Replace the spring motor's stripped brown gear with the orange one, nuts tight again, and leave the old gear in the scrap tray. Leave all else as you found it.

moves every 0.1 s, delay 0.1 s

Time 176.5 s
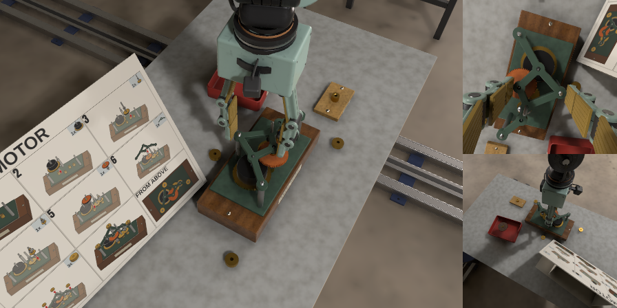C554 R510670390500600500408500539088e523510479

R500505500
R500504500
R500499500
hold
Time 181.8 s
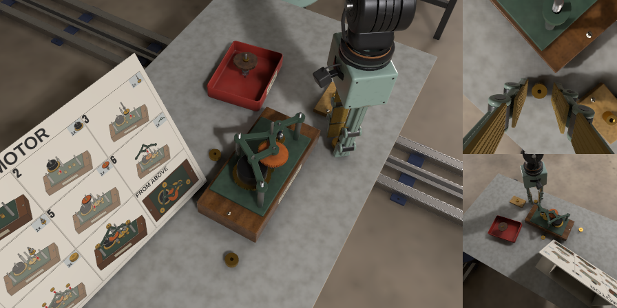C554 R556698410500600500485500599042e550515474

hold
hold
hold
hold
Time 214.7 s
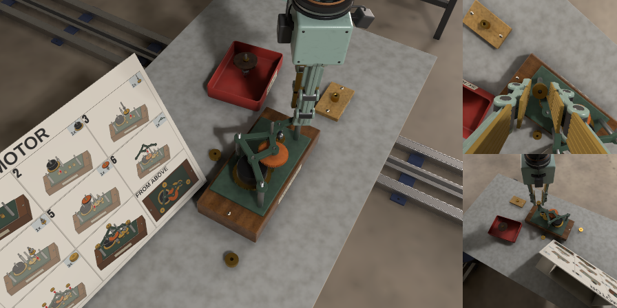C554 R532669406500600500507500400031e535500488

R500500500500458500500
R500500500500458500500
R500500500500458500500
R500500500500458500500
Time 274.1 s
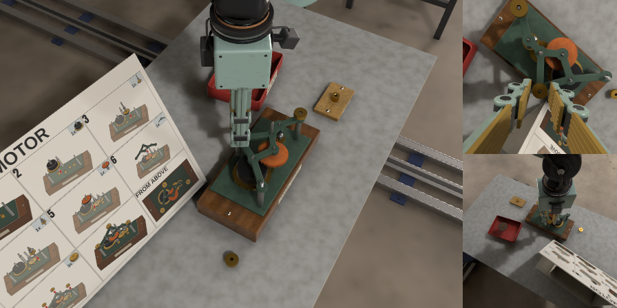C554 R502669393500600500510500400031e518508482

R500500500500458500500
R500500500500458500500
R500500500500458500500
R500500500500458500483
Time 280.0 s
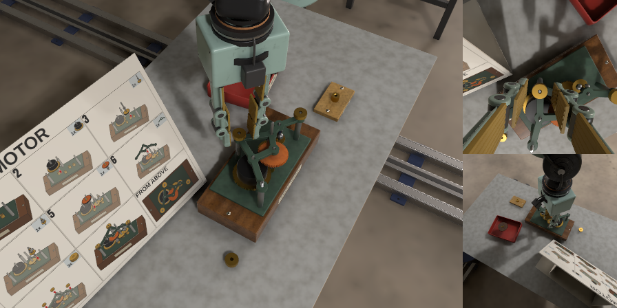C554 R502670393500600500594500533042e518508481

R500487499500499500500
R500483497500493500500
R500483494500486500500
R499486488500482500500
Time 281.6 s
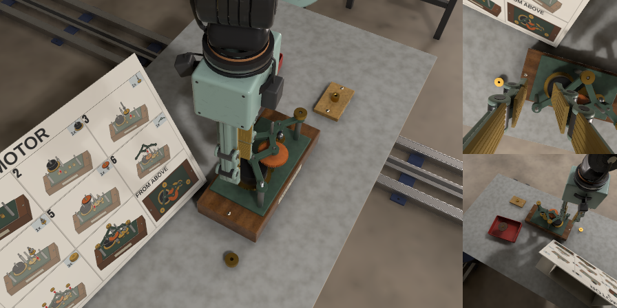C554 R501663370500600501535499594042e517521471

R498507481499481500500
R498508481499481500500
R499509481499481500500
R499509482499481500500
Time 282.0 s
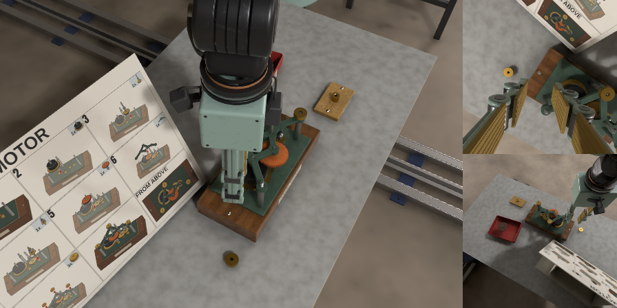C554 R500666362500600501508499600042e517530466

R499510482498481500500
R498511483498481500500
R499512483499481500500
R499513483499481500500
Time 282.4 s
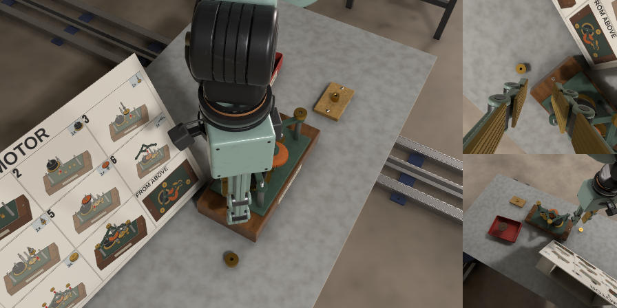C554 R500670355500600501480499598042e516538461

R499514484499481500500
R498514486499481500500
R499516487499481500500
R499518489499482500500
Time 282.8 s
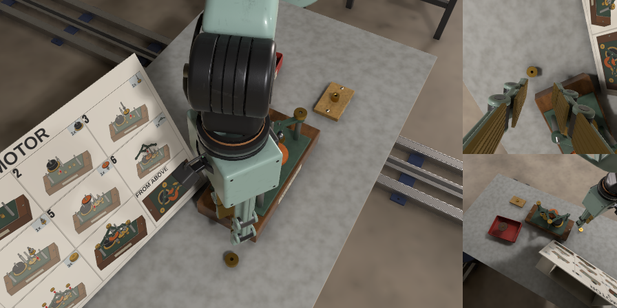C554 R499675348500600501453499588042e516549456

R499518490498481500500
R499519493498481500500
R500519495499482501500
R500517497499487501500
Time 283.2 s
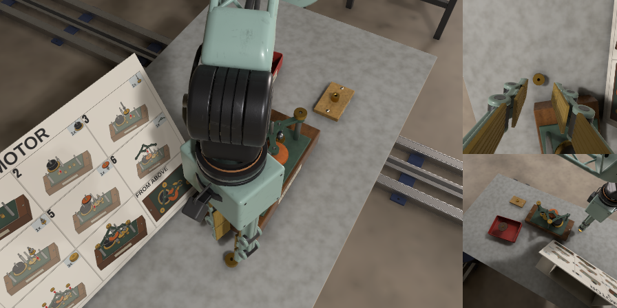C554 R499683344501600501430500572042e516557453

R500514499499491500500
R499507500
R500501500
hold
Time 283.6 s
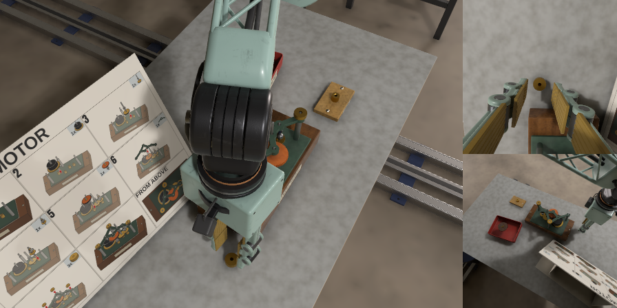C554 R499688343500600500421500561042e516560451

hold
hold
R500501500
R500506500
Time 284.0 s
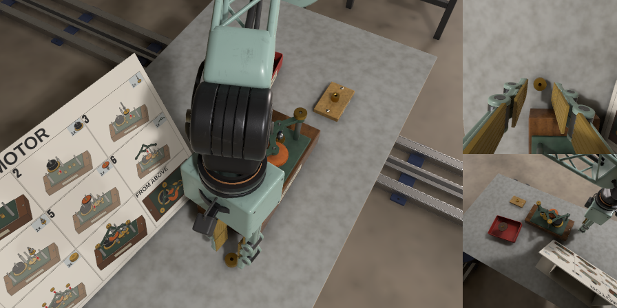C554 R499688343500600500421500561042e516560452

R500512500
R500519500
R499521499
R499519499
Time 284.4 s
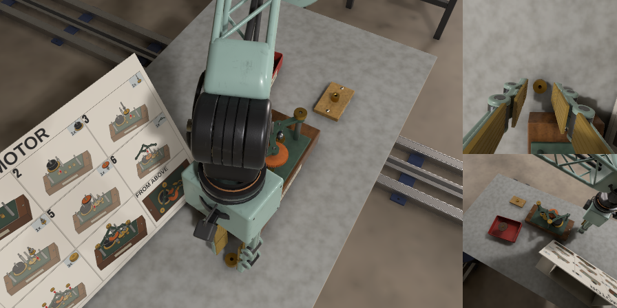C554 R499694343500600500421500561042e515562451

R500513500
R501505501
hold
hold
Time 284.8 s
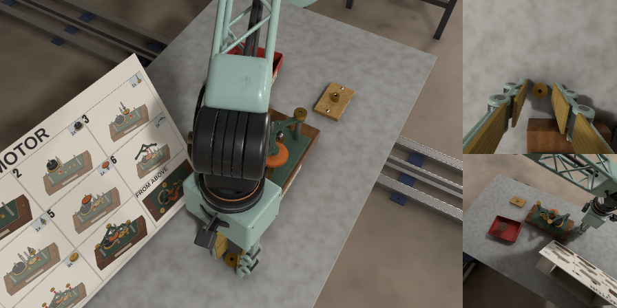C554 R499698343500600500421500561042e515566450

R500499499500500500477
hold
hold
hold
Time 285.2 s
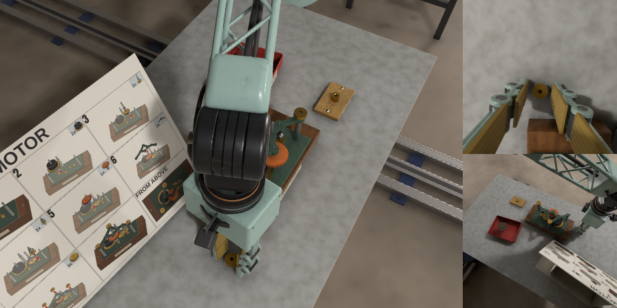C554 R499698343500600500421500561033e515566450

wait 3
R499500500500500500493
hold
R500500500500500500504
hold
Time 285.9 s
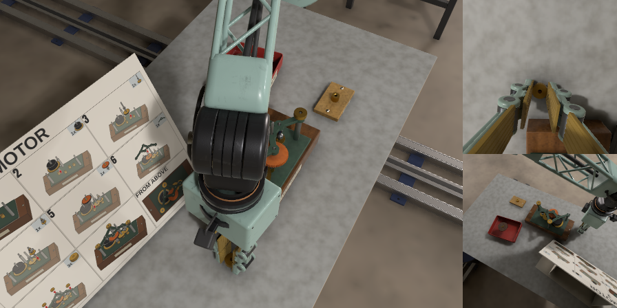C554 R499698343500600500421500561023e515566450

hold
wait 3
R500495500500498500500
R500488501500495500500
R501478502500489500500
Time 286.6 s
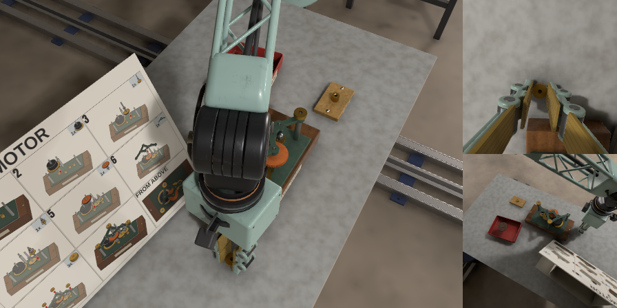C554 R499697343500600500420500560023e515565450

R501472503500484500500
R503470505501482500500
R504471507501482500500
R506472509501482500500
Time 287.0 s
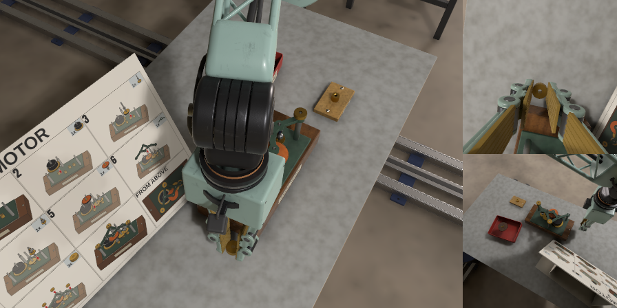C554 R500686345500600499408500540023e516557453

R506472511501482500500
R508475515501482500500
R509477517501482500500
R511478519501482500500
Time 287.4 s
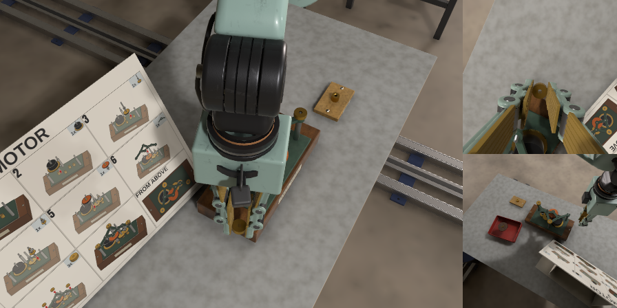C554 R503675350500600499401500514023e518545457

R512480520502482500500
R513482521502482500500
R513484522502482500500
R513486523501482499500
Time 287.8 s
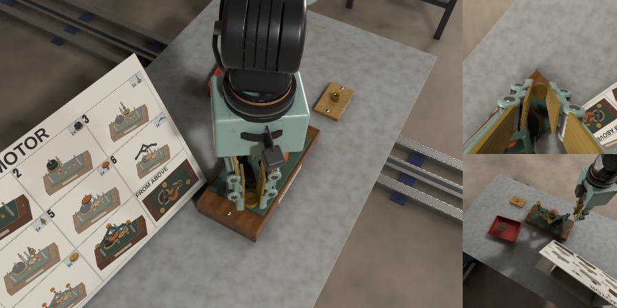C554 R507667358499600499401499488023e521532464

R512490522501483499500
R508496515501488499500
R505502508502494500500
R502503503502498500500
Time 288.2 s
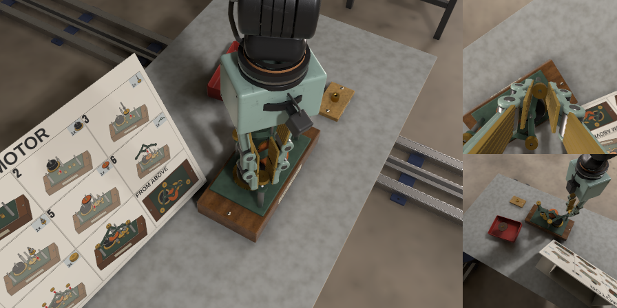C554 R512664366500600499405499467023e524522470

hold
hold
hold
R500501500
R499502500
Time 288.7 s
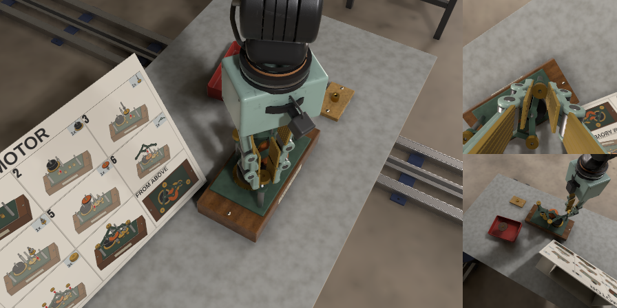C554 R512665366500600500406500467023e524523469

R499504500
R500504500
R500504500
R500504500
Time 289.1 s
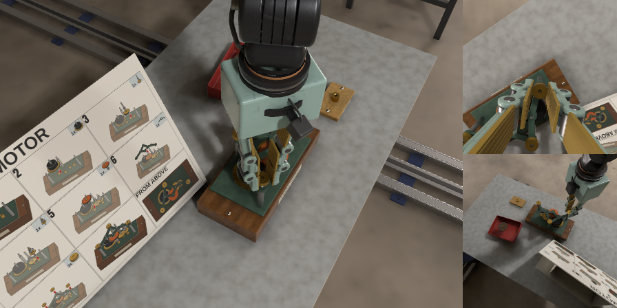C554 R512666366500600500406500467023e524524469

R500505500
R500505500
R500505500
R500505500
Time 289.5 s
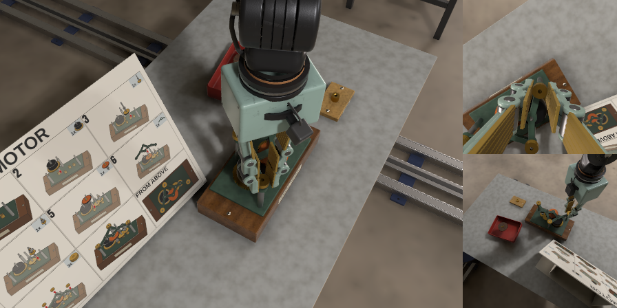C554 R512668366500600500406500467024e524525468

R500500500
hold
hold
hold
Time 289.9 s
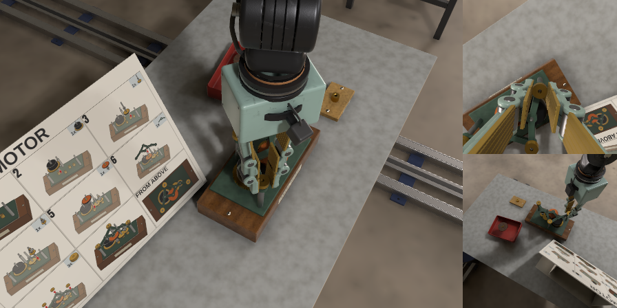C554 R512668366500600500406500467023e524525468

hold
hold
R500500500500517500500
R500500500500534500500
R500500500500541500500
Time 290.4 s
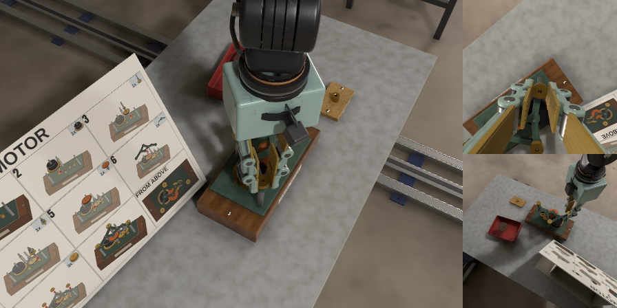C554 R512668366500600500402500482023e524525468

R500500500500541500500
R500500500500542500500
R500500500500542500500
R499500500500542500500
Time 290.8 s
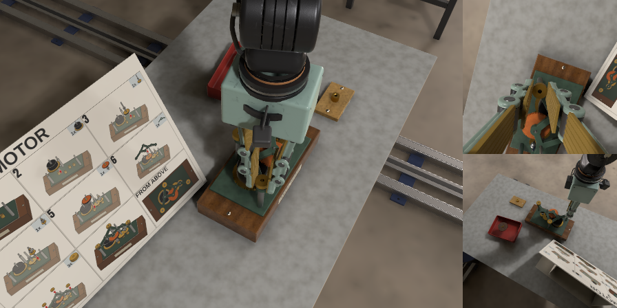C554 R512668366500600500409500542023e524525468

R500500500500541500500
R500500500500542500500
R500500500500542500500
R500500500500542500500
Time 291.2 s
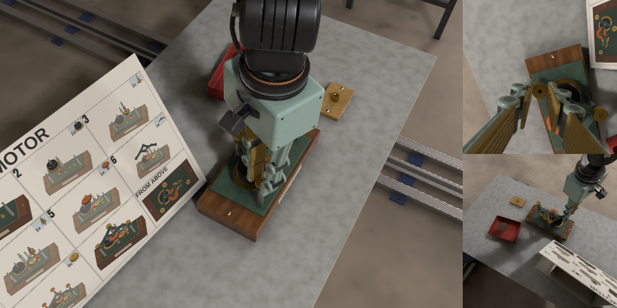C554 R512668366500600500449500586023e524525468

R499500500500542500500
R499500500500542500500
R500500500500542500500
R500500500500542500500
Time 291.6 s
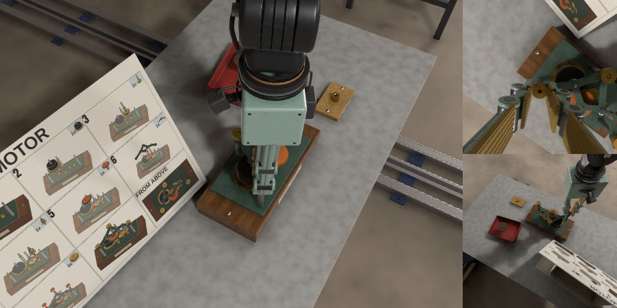C554 R512668366500600500509500600023e524525468

R500500500500542500500
R499500500500542500500
R499500500500542500500
R499500500500539500510
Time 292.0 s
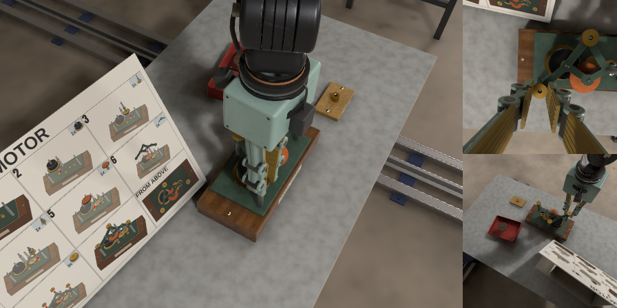C554 R512668366500600500564500577023e524525468

R500500500500524500508
hold
hold
R500501500500495500500
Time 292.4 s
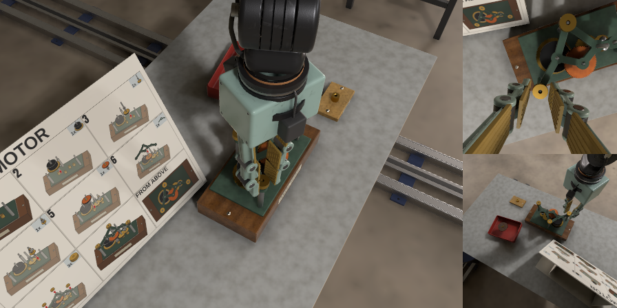C554 R512668366500600500584500555032e524525468

R500500500500481500500
R500500500500467500500
R500500500500459500500
R500500500500458500500
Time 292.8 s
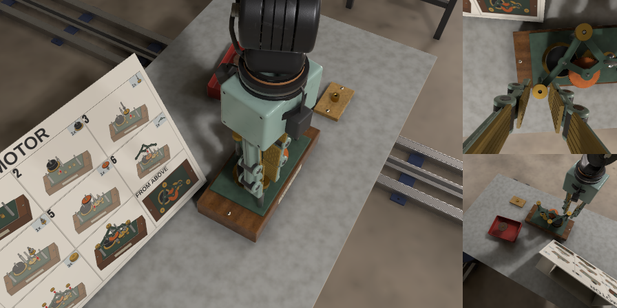C554 R512668366500600500562500579032e524525468

R500500500500458500500
R500500500500458500500
R500500500500459500500
R500500500500459500500
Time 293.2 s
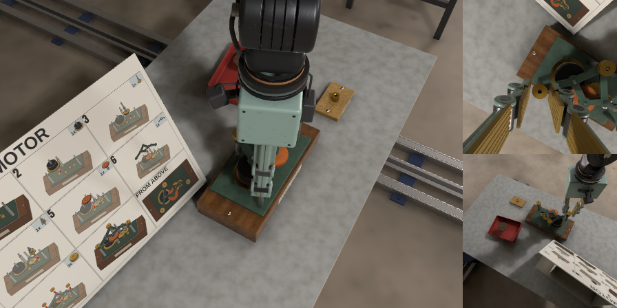C554 R512669366500600500505500600032e524525468

R500499500500458500500
R500500500500458500500
R500500500500459500500
R500500500500459500500
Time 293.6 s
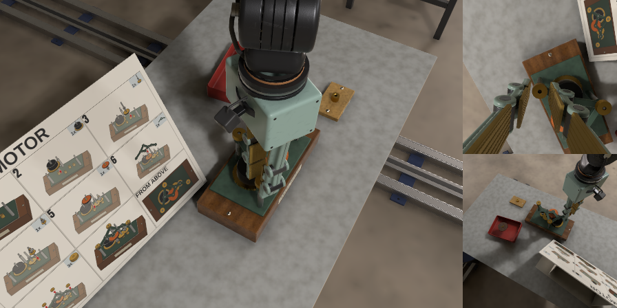C554 R512668366500600500447500585032e524525468

R500500500500459500500
R500500500500459500500
R500500500500458500500
R500500500500458500500
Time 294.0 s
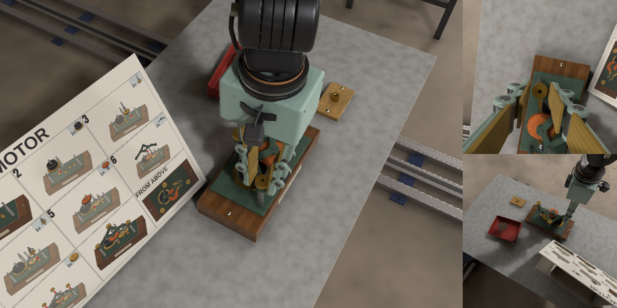C554 R512668366500600500408500540032e524525468

R500500500500459500500
R500500500500459500500
R500500500500459500500
R500500500500458500500
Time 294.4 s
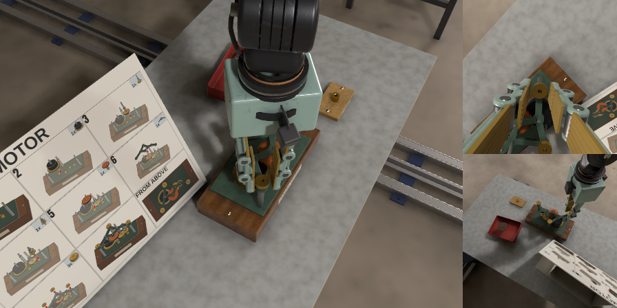C554 R512668366500600500402500480032e523525468

R500500500500458500500
R500500500500459500500
R500500500500459500500
R500500500500459500500
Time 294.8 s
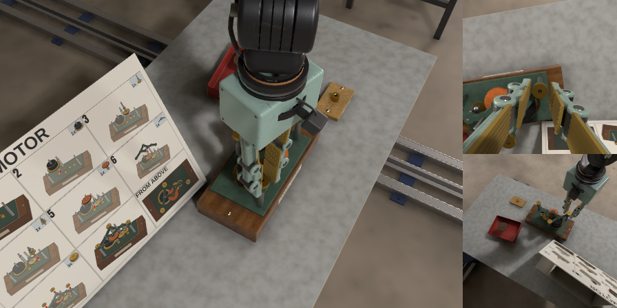C554 R512668366500600500431500428032e523525468

R500500500500459500500
R500500500500459500500
R500500500500458500500
R500500500500458500500
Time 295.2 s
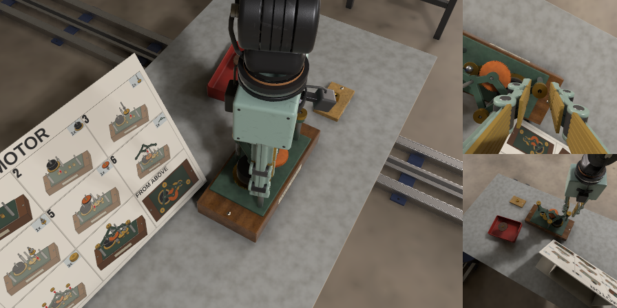C554 R512668366500600500484500401032e524525468

R500501500500459500500
R500500500499459500500
R500500500499459500500
R500499500500458500500
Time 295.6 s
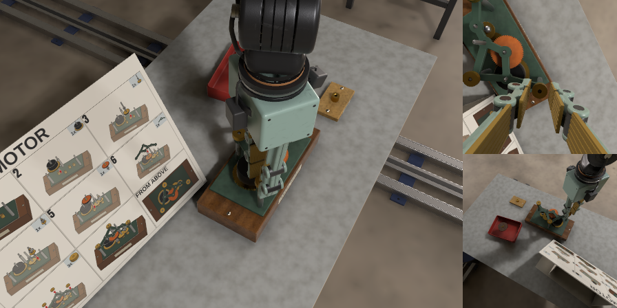C554 R512669366500600500544500410032e524525468

R500500500500458500500
R500500500500459500500
R500500500500462500487
R500500499500474500500
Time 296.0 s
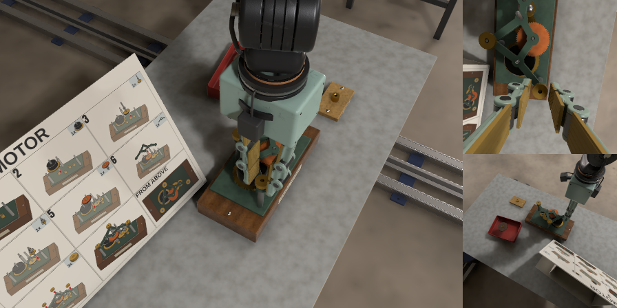C554 R512668366500600500587500451032e524525468

R500500500500488500500
R500500501500497500500
hold
hold
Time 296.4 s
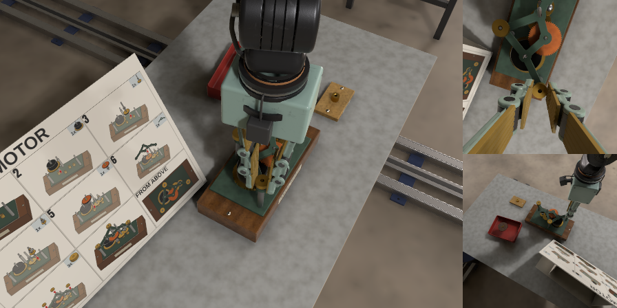C554 R512669366500600500594500467024e524525468

R500500500500500500493
R500500500500500500504
hold
hold
R500500500500517500500
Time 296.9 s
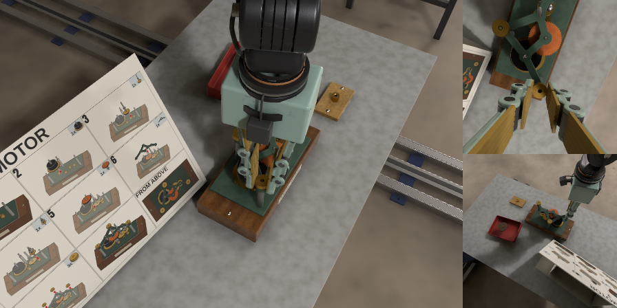C554 R512669366500600500594500467023e524525468

R500500500500534500500
R500500500500542500500
R500500500500542500500
R500500500500542500500
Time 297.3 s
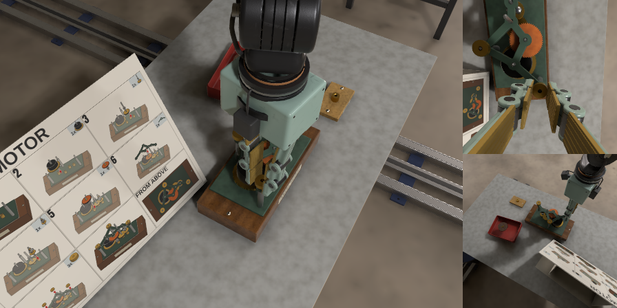C554 R512669366500600500569500428023e524525468

R500500500500542500500
R500500500500543500500
R500500500500543500500
R500500500500542500500
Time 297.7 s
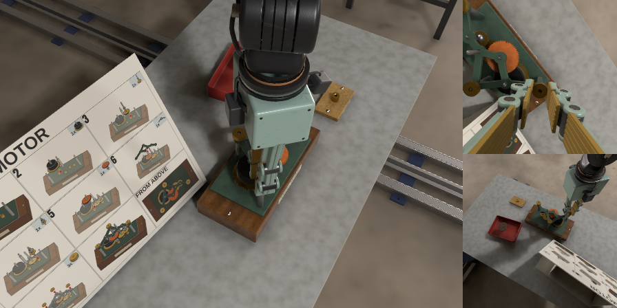C554 R512669366500600500514500401023e524525468

R500500500500542500500
R500500500500542500500
R500500500500542500500
R500500500500542500500
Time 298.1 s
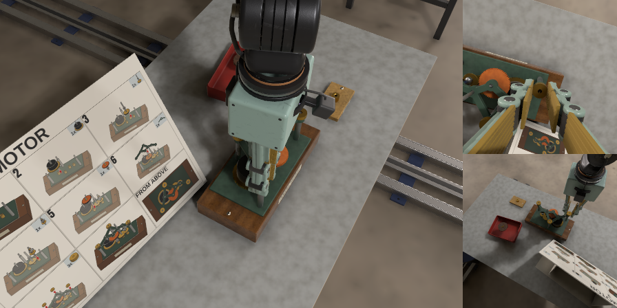C554 R512669366500600500455500411023e524525468

R500500500500542500500
R500500500500542500500
R500500500500543500500
R500500500500542500500
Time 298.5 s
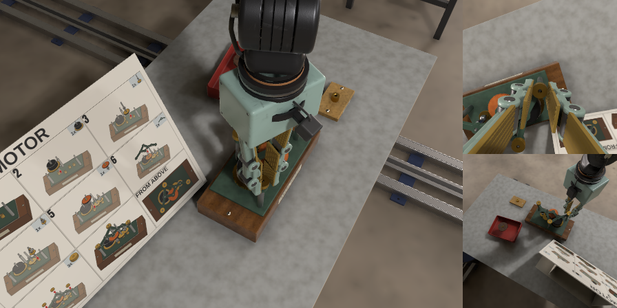C554 R512669366500600500411500454023e524525468

R500500500500542500500
R500500500500542500500
R500500499500543500500
R500500499500542500500
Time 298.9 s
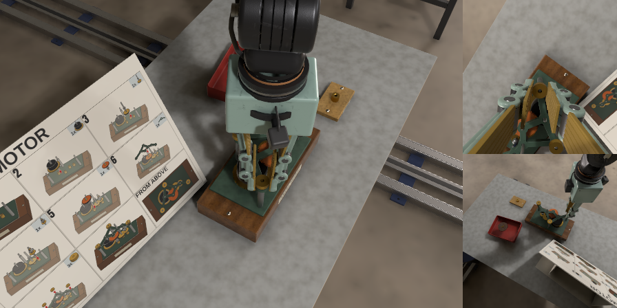C554 R512669366500600500401500514023e524525468

R500500499500542500500
R499500500500542500500
R499500500500542501500
R499500500500542501500
